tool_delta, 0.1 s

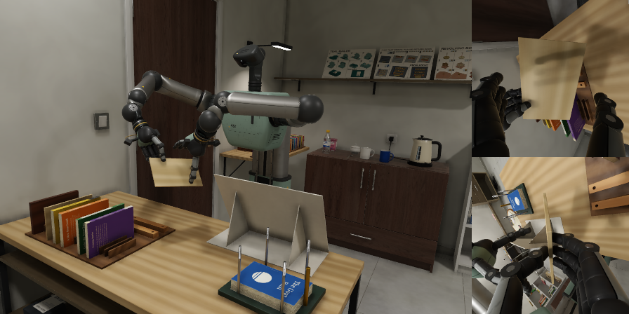R -281 288 1274, 58 73 -35, -51 66 55, 0, tips 0 -9 144, 23 8 146, 0 8 146, -23 8 146. L -181 291 1241, -42 75 51, 36 65 -67, 126, tips 0 81 142, 23 -80 143, 0 -79 144, -23 -79 144. Base. Camera 592, 1 21 98, 100 -4 0

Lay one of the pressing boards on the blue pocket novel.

R500500500500500500500t500524486i500486494m500485493r500485493 L499500520501499499500t500500500i500500500m500500500r500500500 B500500500
